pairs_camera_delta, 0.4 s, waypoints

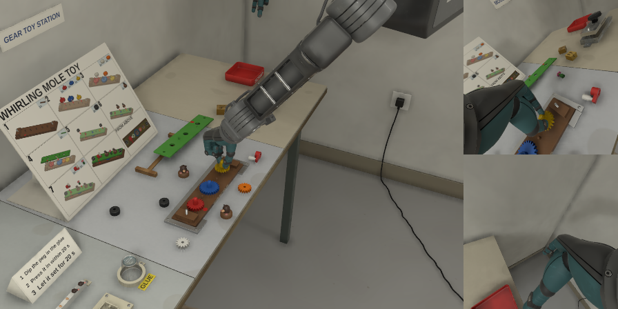R 88 -503 1798, -21 91 36, -14 -39 91, 72, tips 15 -12 123, 16 105 124, 6 44 75, -10 40 66. L -26 19 1350, -1 80 60, 62 47 -63, 2, tips 15 -34 124, 16 -58 125, 7 -44 67, -11 -41 60. Base. Camera 862, 1 -80 -59

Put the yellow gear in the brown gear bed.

R: position x=+0 y=+0 z=+0 grip=-1 thumb thumb_x=+0 thumb_y=+0 thumb_z=+0 index index_x=+0 index_y=+0 index_z=+0 middle middle_x=+0 middle_y=+0 middle_z=+0 ring ring_x=+0 ring_y=+0 ring_z=+0 | L: position x=+1 y=+7 z=+1 rotation rx=+0.2 ry=-0.6 rz=-0.2 grip=-2 thumb thumb_x=+1 thumb_y=-5 thumb_z=-1 index index_x=+1 index_y=+4 index_z=-1 middle middle_x=+0 middle_y=+0 middle_z=+0 ring ring_x=+0 ring_y=+0 ring_z=+0 | base forward=+0 left=+0 turn_left=+0.0
